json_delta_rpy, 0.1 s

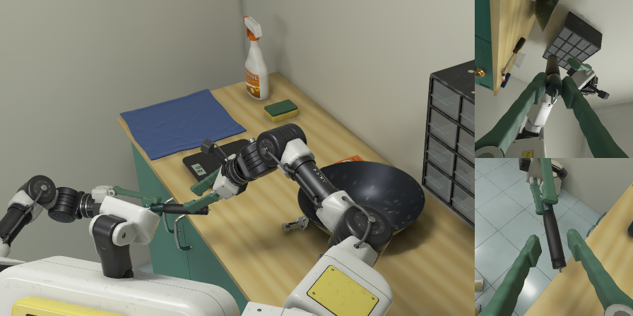R 680 103 175, 11 75 -66, 98 4 20, 40. L 675 213 130, 12 -99 6, 34 10 94, 21. Camera -717 -575 1310, 77 31 -55, 33 -94 -7

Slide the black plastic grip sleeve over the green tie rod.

{"right": {"position": {"x": 1.1, "y": -7.0, "z": -0.9}, "rotation": {"roll": 1.3, "pitch": -1.9, "yaw": -3.7}}, "left": {"position": {"x": 0.2, "y": -0.1, "z": 2.2}, "rotation": {"roll": 0.1, "pitch": 0.0, "yaw": 1.2}, "grip": 0.00}}
